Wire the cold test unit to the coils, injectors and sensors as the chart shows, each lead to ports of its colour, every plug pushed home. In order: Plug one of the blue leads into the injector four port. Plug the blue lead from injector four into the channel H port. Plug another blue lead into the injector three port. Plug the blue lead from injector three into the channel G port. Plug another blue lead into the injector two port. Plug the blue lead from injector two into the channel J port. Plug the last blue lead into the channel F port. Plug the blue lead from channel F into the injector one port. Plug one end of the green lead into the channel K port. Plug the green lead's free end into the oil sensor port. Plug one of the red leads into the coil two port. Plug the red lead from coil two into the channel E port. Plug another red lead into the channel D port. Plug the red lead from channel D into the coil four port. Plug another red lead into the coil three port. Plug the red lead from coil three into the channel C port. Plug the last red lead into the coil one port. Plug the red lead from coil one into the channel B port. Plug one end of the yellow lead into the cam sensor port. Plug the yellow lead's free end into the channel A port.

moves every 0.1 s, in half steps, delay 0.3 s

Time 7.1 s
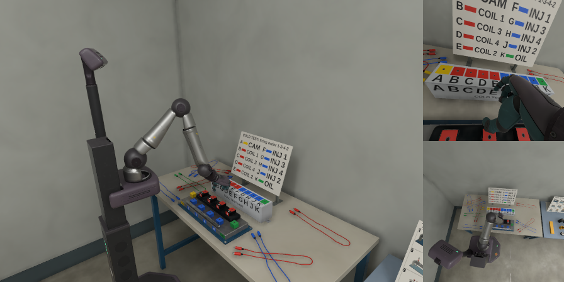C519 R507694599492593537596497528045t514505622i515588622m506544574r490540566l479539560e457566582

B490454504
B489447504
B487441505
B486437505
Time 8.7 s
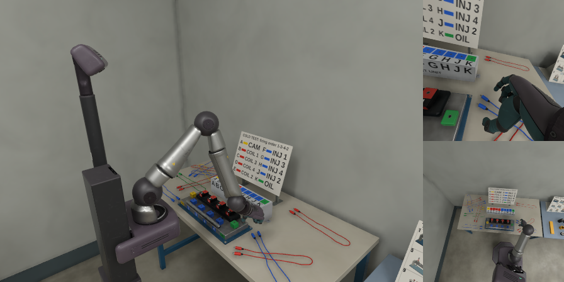C519 R541694515490593537594497533045t514505622i515588622m506544574r490540566l479539560e492566497

hold
hold
hold
hold
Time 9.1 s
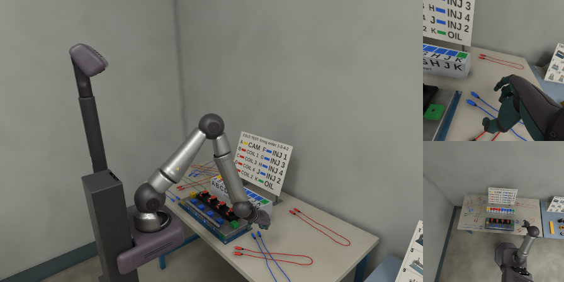C519 R544694508490593537594497534045t514505622i515588622m506544574r490540566l479539560e495566490

hold
R500500497
R500502500
R499506501501500501500
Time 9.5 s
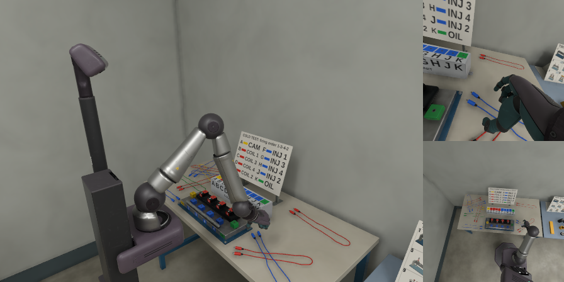C519 R544694509490593536594497534045t514505622i515588622m506544574r490540566l479539560e495566490

R499508501501502501500
R501510501
R501512501503502500500
R502514504504502501500
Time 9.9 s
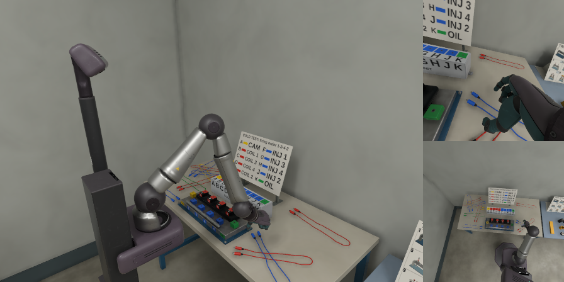C519 R544694509490592537594497533045t514505622i515588622m506544574r490540566l479539560e496566490

R500516503
R501516501504502501500
R501516501504502501500
R503514503
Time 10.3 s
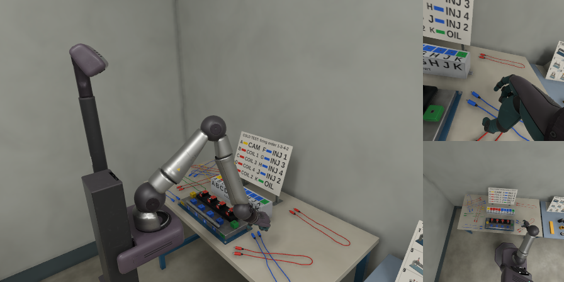C519 R544697510490592538595497532045t514505622i515588622m506544574r490540566l479539560e498569490

R500514503503504503500
R500516503
R500516503503504503500
R503516503
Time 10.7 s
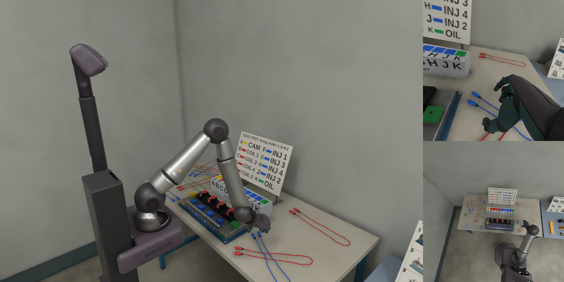C519 R545699511489591540595497531045t514505622i515588622m506544574r490540566l479539560e500571491

R503516503504502501500
R501514501
R500514503504502501500
R500514503
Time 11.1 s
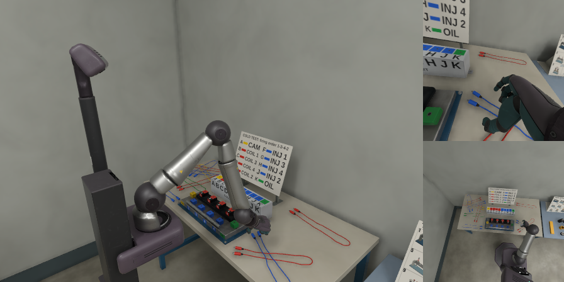C519 R545702511489590542595498530045t514505622i515588622m506544574r490540566l479539560e501573491

R500516503503502503500
R502516504503502503500
R502516504504504501500
R502514504
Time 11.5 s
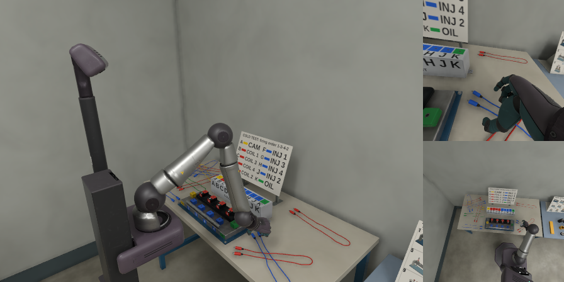C519 R545705512489589544596498529045t514505622i515588622m506544574r490540566l479539560e504577491

R501514501504502501500
R501514501
R501516501503502503500
R500516503
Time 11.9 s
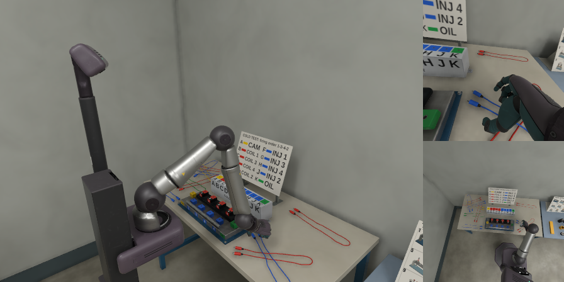C519 R546707513489588546596499527045t514505622i515588622m506544574r490540566l479539560e506579491

R500516503503504503500
R500516506
R499520507
R498522511503502500500
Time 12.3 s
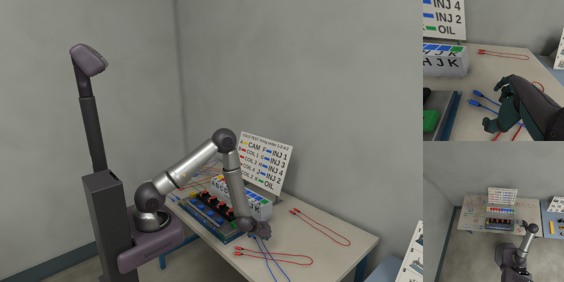C519 R546710513488587547597500526045t514505622i515588622m506544574r490540566l479539560e507582491

R497522516
R495520514
R496514513
R496508507
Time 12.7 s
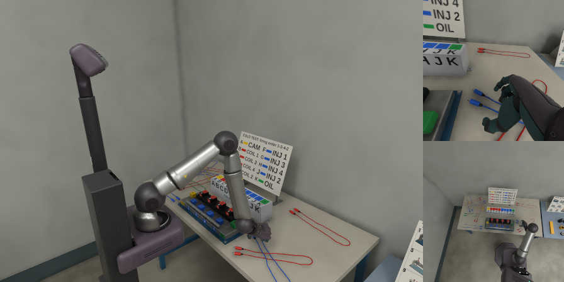C519 R546713515488587548597500525045t514505622i515588622m506544574r490540566l479539560e509584491

R496504504
hold
hold
hold
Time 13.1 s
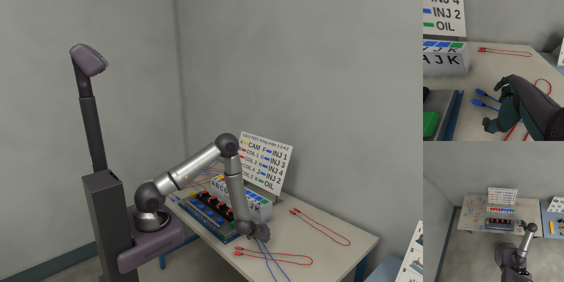C519 R546715517488587549597500525045t514505622i515588622m506544574r490540566l479539560e509587493

R493500505499500507500
R487500512498500514500
R473500524496500526500e490482502
R464504532492500536500e489478501
R464510535491500535500e492486500
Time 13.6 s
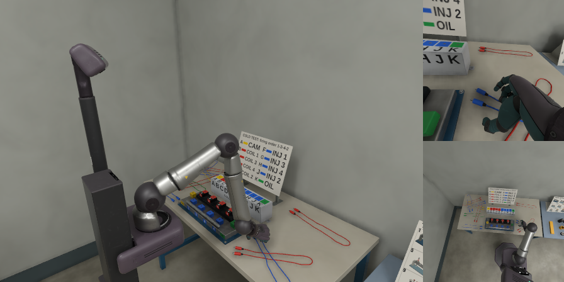C519 R545716517487587548597501525045t514505622i515588622m506544574r490540566l479539560e509587493

R473516527490500526500
R486520519494500516500
R498518511
R513512509
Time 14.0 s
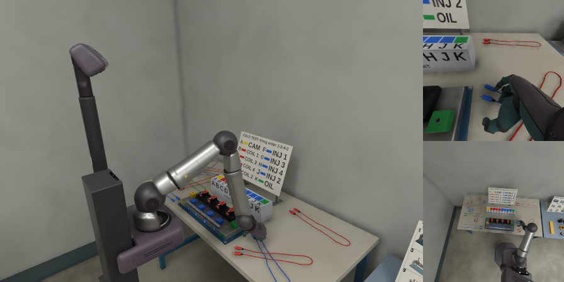C519 R540717522472585545595519524045t514505622i515588622m506544574r490540566l479539560e508584493

R525506509
R535502509
R539500508
R533500508
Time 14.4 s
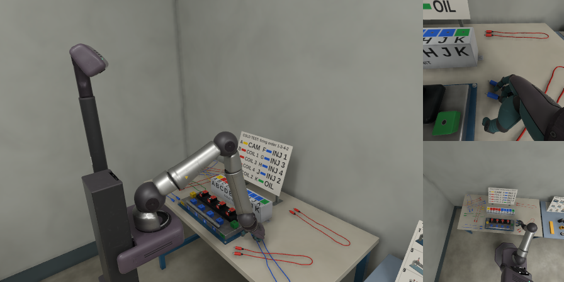C519 R540719525467584544594524524045t514505622i515588622m506544574r490540566l479539560e509586493

R524500506t501502498i500497495
R510500501t502508491i501490485
R496498499t502512485i500490486
R487498496t502510488i501491492
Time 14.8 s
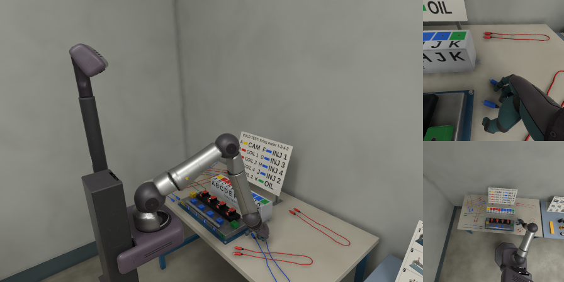C519 R545719526467584544594524524044t514506622i516587622m506544574r490540566l479539560e510587491

R484498497t501509493i501491498
R487502496500500497500t501507498i501495500
R490504496501500496500t500503499i501495500
R493506499502500491500t500501500
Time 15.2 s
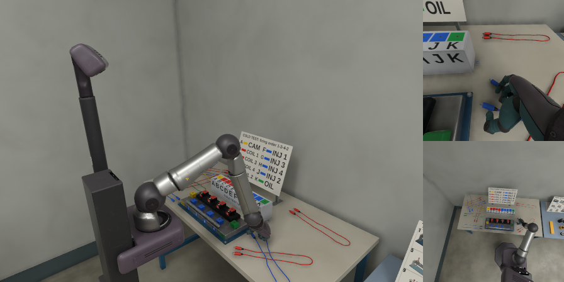C519 R545720526467584544594524524025t516518607i516573608m506544574r490540566l479539560e510587491

R494508500504500487500
R495512503505500483500t501503500
R493514502505500480500t500501500i500499500
R495516503506500478500t500503499i500496499m500500499r500500499l500500499
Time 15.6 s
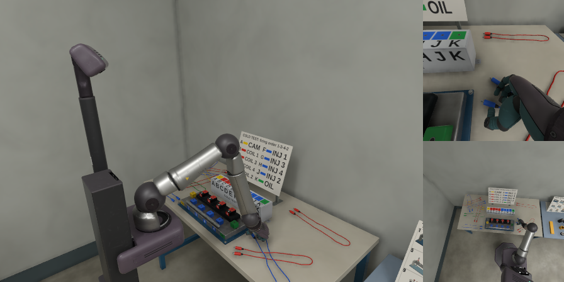C519 R544720526470584544595522524017t517523606i518567608m506544574r490540566l479539560e510588494

R495518503506500478500t500503500i499500500m501500500r500500499l501500500
R496518502506500478500t500503499i500498499m500500499l500500499
R496520502505500480500t500501500i500501500m500500501r500500501l501500500
R497518500i500501500
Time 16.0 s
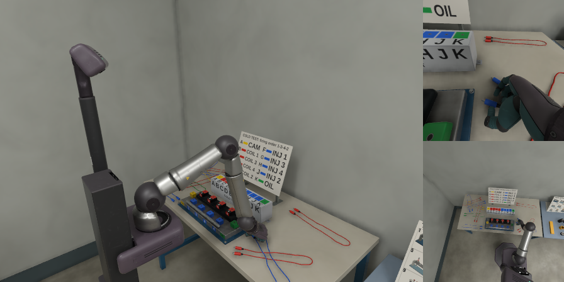C519 R544723527479586546596511525013t517526606i518565607m506543574r490540566l478539559e510592499

R497514500l500500501
R499508499
Rt500500501
hold
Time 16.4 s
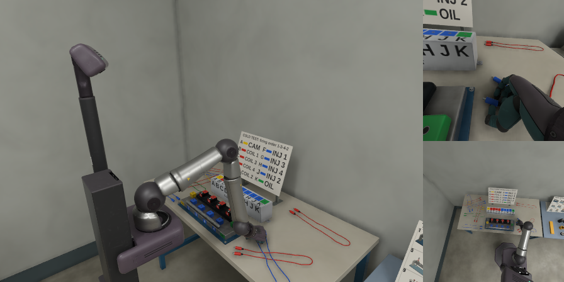C519 R544726527486587548597501525012t517528606i518566607m506543574r490540566l479539559e510596502

Rt500504501i500496501
hold
Rt499504501i500496501
Rt499503500i500496500
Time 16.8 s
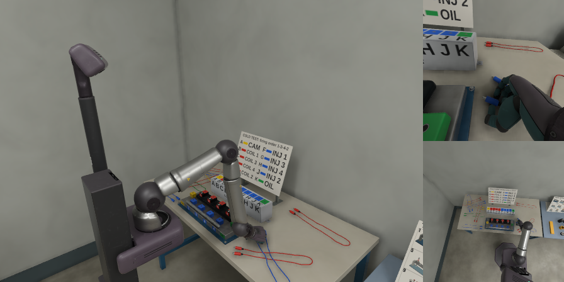C519 R544726527488587548597500525012t518528606i518566607m506543575r490540566l478539560e510597502

Ri500496500
Rt499499500i501496500
Rt499497501i501496501
Rt499499500i500501500
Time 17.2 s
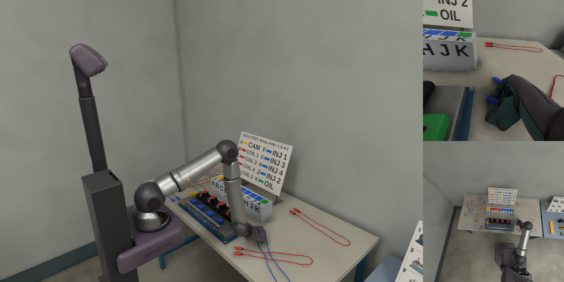C519 R544726527488587549597500525005t519532606i518561607m506543575r490540566l478539560e510597502

Rt499508498i500495498m500500498r500500498l501500498
Rt500515494i502489494m500500497r500500497l501500497
Rt501519491i503484491m500500497r500500497
Rm500500497r500500497l501500497
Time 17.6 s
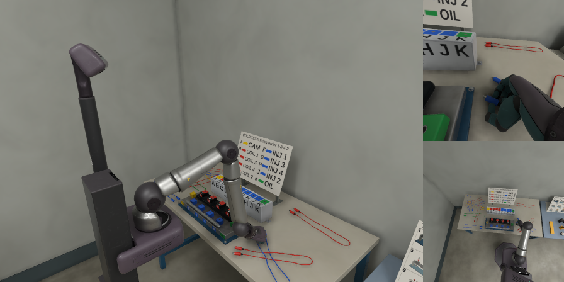C519 R544726527488587548597500525004t519531605i519558607m506543574r490540566l478539560e510597502

R499502499t501518491i502484490m500500497r500500497
R499498499m500500497r500500497l501500498
R497488497m500500497r500500497l500500498
R497476497m500500497l500500498
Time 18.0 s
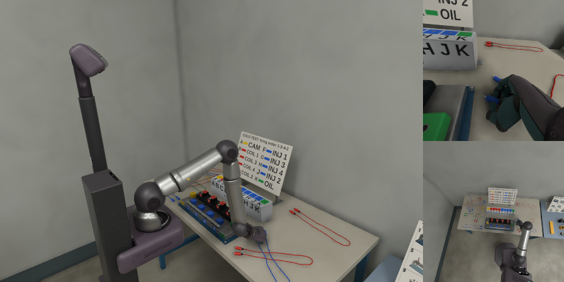C519 R544726527488587548597500525000t518535605i519557607m506544570r490540562l479539556e510597502

R499462499t502515492i503485491m500500497r500501497l500500498
R499450499t501511495i502489494m500500497l500501498
R499452499t501507497i502492496m500500497r500501498l500501498
R499458499m500501498
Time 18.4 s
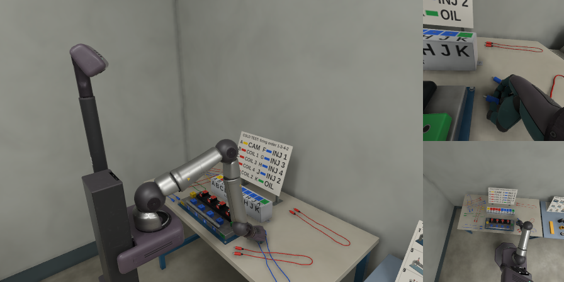C519 R544724527488587548597500525000t518535605i519557607m506544566r490540559l479539554e509594502

R499472499r499501499l500501499
hold
hold
Rr500502499l500501500
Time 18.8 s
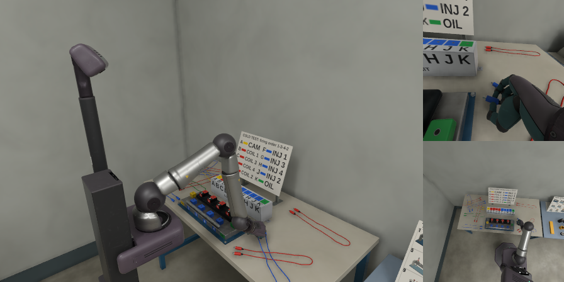C519 R543717527488587548597500525001t517535606i520558608m506544563r491541557l479540551e507588500

hold
hold
R498498496
R498494496501500499500
R500492494
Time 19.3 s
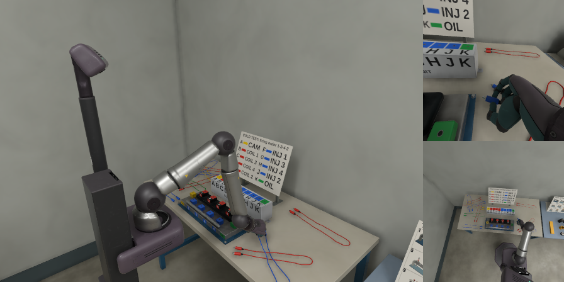C519 R544716527487587548597500525002t517535606i520558608m506545563r490543556l478542551e507587500

R500488492501498496500
R501484490
R501482487501496496500
R501478484501496496500e495486493
R500474482503496494500e495484493
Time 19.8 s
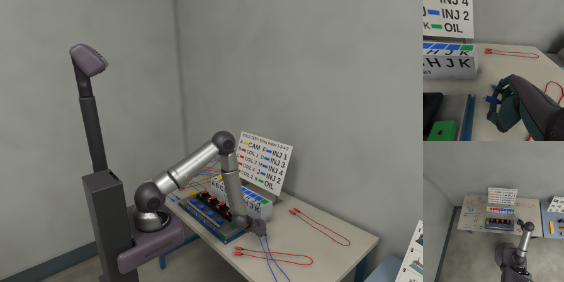C519 R544715527488586549597499525002t517535606i520558608m506545563r490543556l478542551e506587499

R502468480503496494500
R502466477504494493500
R503462476504494493500
R503458473502492491500
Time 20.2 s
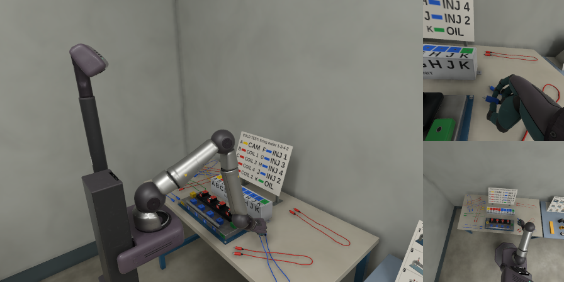C519 R544711524490586549596496527002t517535606i520558608m506545563r490543556l478542551e506584498

R503454470504492490500
R502450467504492490500
R504446466505492488500
R505442464505492488500
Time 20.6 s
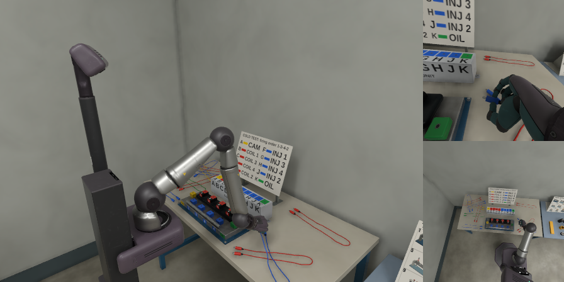C519 R545705521491586550595492530002t517535606i520558608m506545563r490543556l478542551e505579494

R505440461505492488500
R506438460504490487500
R503438460504490487500
R503438460505490486500
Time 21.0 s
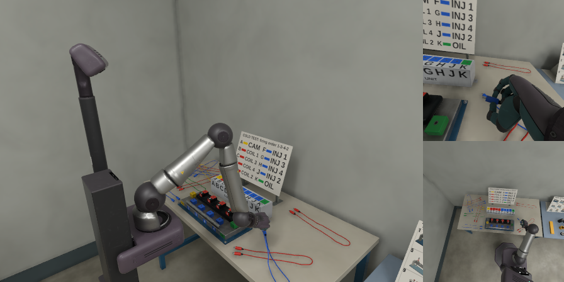C519 R546697515495585552593485534002t517535606i520558608m506545563r490543556l478542551e503574489

R503436460505492486500
R503436457506492487500t502508497i500492496
R503436460506490487500e479470476
R505438459506490487500
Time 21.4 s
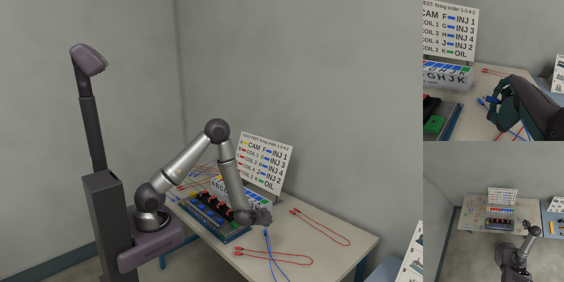C519 R547687509498585553589477538002t517535606i520558608m506545563r490543556l478542551e499568484

R505438459505490486500
R505438459505492486500
R505436459505492486500
R503436460504492487500
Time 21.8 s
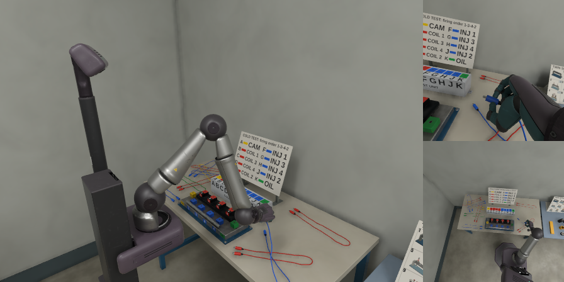C519 R548678504502583556586470542002t518534606i518558608m506545563r490543556l478542551e497564481

R505436459505492486500
R503436460506492487500
R503434460506492487500
R504432463506492487500
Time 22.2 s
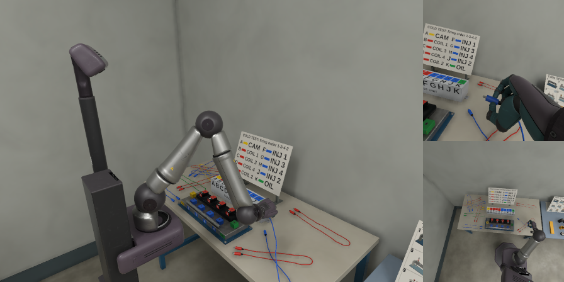C519 R549668497506582558581463545002t518534606i518558608m506545563r490543556l478542551e493560476

R504428466505492486500
R504426469505492486500
R505424470505492486500
R504420471508492485500
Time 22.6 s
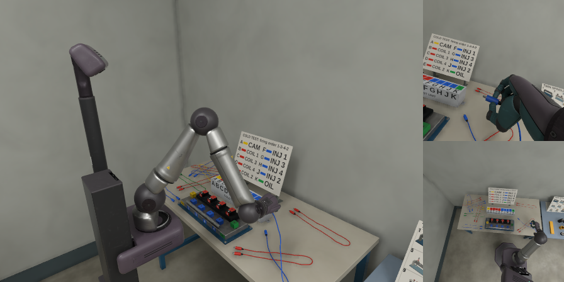C519 R550656490510579561576455547002t518534606i518558608m506545563r490543556l478542551e488555471

R503416473508494485500
R504412474508494485500
R503410479506494487500
R505408480505492486500
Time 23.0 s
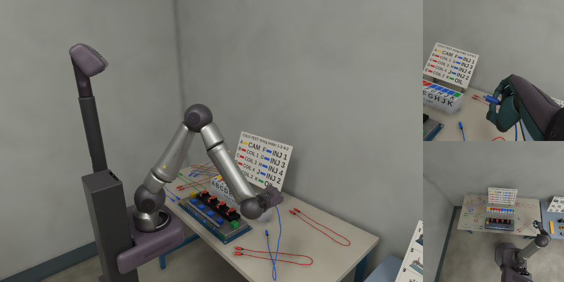C519 R551644486513576564570447549002t518534606i518558608m506545563r490543556l478542551e483551469

R505404483505494486500
R503400484508494485500
R504396487506494487500
R504394490506494487500
